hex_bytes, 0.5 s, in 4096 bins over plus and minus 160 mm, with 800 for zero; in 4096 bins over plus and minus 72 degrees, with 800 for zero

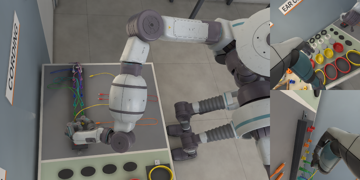R -75 1007 356, -49 38 79, -85 0 -53, 0, tips 25 46 134, 28 67 135, 9 56 78. L 376 815 -39, 0 100 0, 99 0 11, 119, tips 21 14 152, 30 -130 154, 6 -130 154. Base. Camera 1068, 17 87 46, 98 -19 0

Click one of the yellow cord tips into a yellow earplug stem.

80B7FE8017F67FE7FAFED8007E681A80081A81A80080081C800800800800800800000800800800800800800800800800800800800
